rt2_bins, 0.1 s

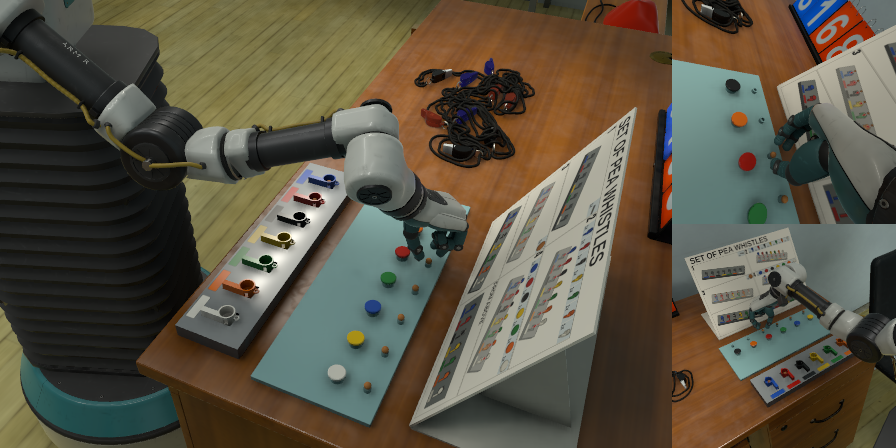R 668 -276 45, 3 2 -100, 87 49 3, 17, tips 15 31 125, 24 63 125, 7 63 125, -10 41 66, -21 39 59. Camera 570 -971 701, -5 75 -66, 100 7 0

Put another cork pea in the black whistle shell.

0 128 128 124 128 128 127 210 128 128 128 128 128 128 128 128 128 128 128 128 128 128 128
